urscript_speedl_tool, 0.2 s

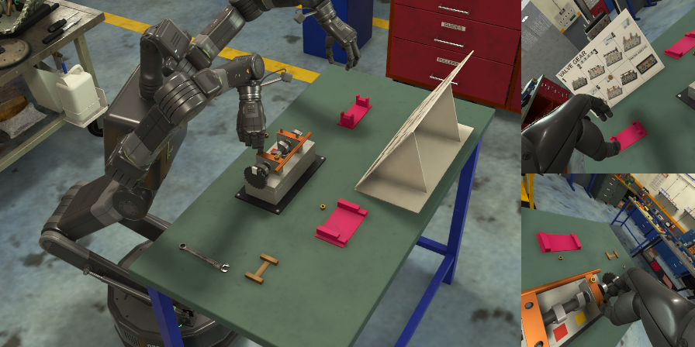R -83 1126 1364, 1 100 0, 2 0 -100, 0, tips 15 36 124, 16 58 125, 6 45 63, -10 43 56, -22 42 51. L 165 1057 1664, 0 100 0, -82 0 58, 46, tips 14 -16 125, 24 -76 125, 6 -77 125, -10 -40 66, -21 -39 59. Camera 2119, -5 67 74, 100 7 0

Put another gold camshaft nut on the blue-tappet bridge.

speedl(in_tool([0.004, 0.001, 0.000, -0.01, 0.00, 2.05]), a=5) # right
rq_move(255) # right
set_thumb([0.000, 0.000, 0.000]) # right
set_index([0.000, 0.000, 0.000]) # right
set_middle([0.000, 0.000, 0.000]) # right
set_ring([0.000, 0.000, 0.000]) # right
set_little([0.000, 0.000, 0.000]) # right
speedl(in_tool([0.000, 0.000, 0.000, 0.00, 0.00, 0.00]), a=5) # left
rq_move(132) # left
set_thumb([0.000, 0.000, 0.000]) # left
set_index([0.000, 0.000, 0.000]) # left
set_middle([0.000, 0.000, 0.000]) # left
set_ring([0.000, 0.000, 0.000]) # left
set_little([0.000, 0.000, 0.000]) # left
